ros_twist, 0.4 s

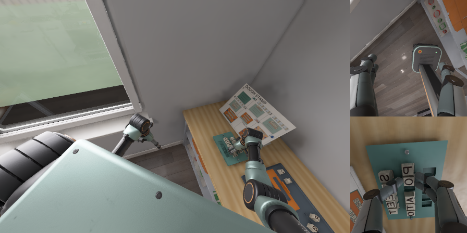R 537 -242 41, -2 1 -100, -63 78 2, 25, tips 0 -21 146, 12 21 147, -12 21 146. L 322 291 154, 0 0 -100, 0 -100 0, 126, tips 0 75 145, 12 -74 147, -12 -74 147. Base. Camera 120 29 844, 54 23 -81, 39 -92 0

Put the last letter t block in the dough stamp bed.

right_twist: {linear: {x: -0.002, y: -0.001, z: 0.027}, angular: {x: 0.00, y: 0.00, z: -0.01}}
right_gripper: {position: 0.029}
right_thumb: {thumb_x: 0.000, thumb_y: -0.005, thumb_z: 0.000}
right_index: {index_x: 0.000, index_y: 0.000, index_z: 0.000}
right_middle: {middle_x: 0.000, middle_y: 0.000, middle_z: 0.000}
left_twist: {linear: {x: 0.000, y: 0.000, z: 0.000}, angular: {x: 0.00, y: 0.00, z: 0.00}}
left_gripper: {position: 0.126}
left_thumb: {thumb_x: 0.000, thumb_y: 0.000, thumb_z: 0.000}
left_index: {index_x: 0.000, index_y: 0.000, index_z: 0.000}
left_middle: {middle_x: 0.000, middle_y: 0.000, middle_z: 0.000}
cmd_vel: {linear: {x: 0.000, y: 0.000}, angular: {z: 0.000}}
